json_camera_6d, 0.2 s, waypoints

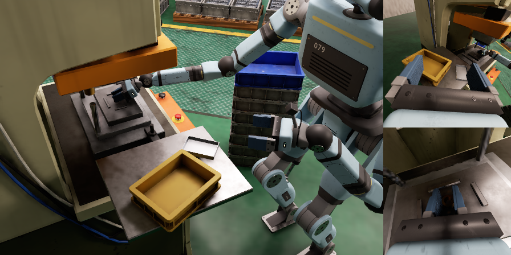R -371 -152 1778, -89 45 6, -27 -62 73, 25. L 182 10 1047, -96 -11 24, 26 -58 77, 94. Camera 1940, 0 -76 -65
{"right": {"position": [-0.371, -0.152, 1.778], "rotation": [-0.368, -0.638, -0.676, -0.268, -0.624, 0.734], "gripper": 0.025}, "left": {"position": [0.182, 0.010, 1.047], "rotation": [-0.056, -0.808, -0.586, 0.261, -0.579, 0.772], "gripper": 0.094}}

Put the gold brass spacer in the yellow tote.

{"right": {"position": [-0.370, -0.154, 1.776], "rotation": [-0.340, -0.655, -0.675, -0.268, -0.621, 0.737], "gripper": 0.001}, "left": {"position": [0.182, 0.010, 1.047], "rotation": [-0.056, -0.808, -0.587, 0.261, -0.579, 0.772], "gripper": 0.094}}
